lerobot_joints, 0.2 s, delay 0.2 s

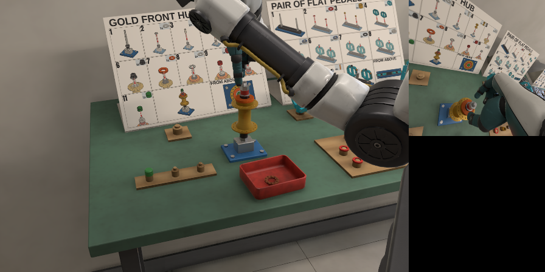R joints 25 16 99 -21 -110 60, 462 -420 186, 0 0 -100, 25 -97 0, 19, tips 14 23 124, 15 70 125, 7 44 72, -10 39 63, -22 39 57. Torso joints 457. Base. Camera 164 245 458, 44 -75 -50, -87 -49 -4
{"j1.pos": 25.1, "j2.pos": 16.2, "j3.pos": 98.6, "j4.pos": -21.1, "j5.pos": -109.8, "j6.pos": 60.1, "grip.pos": 19, "thumb_x.pos": 14.1, "thumb_y.pos": 23.4, "thumb_z.pos": 123.9, "index_x.pos": 15.2, "index_y.pos": 70.4, "index_z.pos": 125.4, "middle_x.pos": 6.5, "middle_y.pos": 43.9, "middle_z.pos": 72.3, "ring_x.pos": -9.5, "ring_y.pos": 39.3, "ring_z.pos": 63.2, "little_x.pos": -21.5, "little_y.pos": 39.0, "little_z.pos": 57.2, "t1.pos": 456.6, "forward.pos": 0.0, "left.pos": 0.0, "turn_left.pos": 0.0}

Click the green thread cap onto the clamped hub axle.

{"j1.pos": 29.7, "j2.pos": 3.0, "j3.pos": 94.6, "j4.pos": -28.7, "j5.pos": -100.7, "j6.pos": 45.7, "grip.pos": 19, "thumb_x.pos": 14.0, "thumb_y.pos": 22.6, "thumb_z.pos": 123.9, "index_x.pos": 15.8, "index_y.pos": 70.6, "index_z.pos": 125.4, "middle_x.pos": 6.5, "middle_y.pos": 43.9, "middle_z.pos": 73.7, "ring_x.pos": -9.6, "ring_y.pos": 39.8, "ring_z.pos": 65.5, "little_x.pos": -21.4, "little_y.pos": 39.1, "little_z.pos": 59.1, "t1.pos": 456.6, "forward.pos": 0.0, "left.pos": 0.0, "turn_left.pos": 0.0}
